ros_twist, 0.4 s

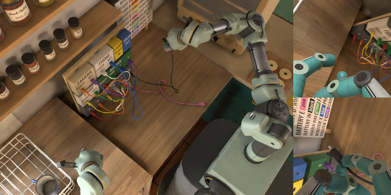R 563 -249 311, 56 -16 -81, -79 21 -58, 15, tips 0 28 102, 8 4 145, -8 3 146. L 485 338 298, 58 -27 -77, 70 -31 64, 29, tips 0 -29 102, 17 -9 146, -17 -9 146. Base. Camera 148 435 1333, 27 -36 -89, -77 -64 2

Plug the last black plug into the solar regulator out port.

right_twist: {linear: {x: 0.109, y: 0.153, z: -0.026}, angular: {x: 0.00, y: -0.03, z: 0.45}}
right_gripper: {position: 0.000}
right_thumb: {thumb_x: 0.000, thumb_y: 0.000, thumb_z: 0.000}
right_index: {index_x: 0.000, index_y: 0.000, index_z: 0.000}
right_middle: {middle_x: 0.000, middle_y: 0.000, middle_z: 0.000}
left_twist: {linear: {x: 0.000, y: 0.000, z: 0.000}, angular: {x: 0.00, y: 0.00, z: 0.00}}
left_gripper: {position: 0.029}
left_thumb: {thumb_x: 0.000, thumb_y: 0.000, thumb_z: 0.000}
left_index: {index_x: 0.000, index_y: 0.000, index_z: 0.000}
left_middle: {middle_x: 0.000, middle_y: 0.000, middle_z: 0.000}
cmd_vel: {linear: {x: 0.000, y: 0.000}, angular: {z: 0.000}}
